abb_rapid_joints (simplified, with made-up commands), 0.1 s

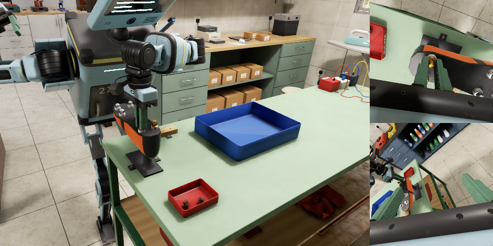R joints 150 114 -28 137 -53 100 59, 202 -403 1181, 86 8 -51, -16 -90 -40, 110. L joints 137 -8 -88 58 -78 97 -17, 541 -93 975, 1 0 -100, -99 -10 -1, 13. Torso joints 323. Base. Camera 1220 -382 1354, -75 49 -45, 53 85 4
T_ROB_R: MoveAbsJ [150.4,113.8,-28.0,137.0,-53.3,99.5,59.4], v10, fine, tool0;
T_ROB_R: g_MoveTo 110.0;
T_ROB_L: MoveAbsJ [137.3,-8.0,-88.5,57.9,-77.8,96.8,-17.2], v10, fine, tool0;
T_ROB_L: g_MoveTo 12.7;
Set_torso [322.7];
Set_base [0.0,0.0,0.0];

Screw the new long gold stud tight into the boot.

T_ROB_L: MoveAbsJ [136.6,-8.3,-87.5,57.7,-78.9,97.7,-37.5], v40, fine, tool0;
T_ROB_L: g_MoveTo 0.0;
Set_base [0.0,-0.1,0.0];
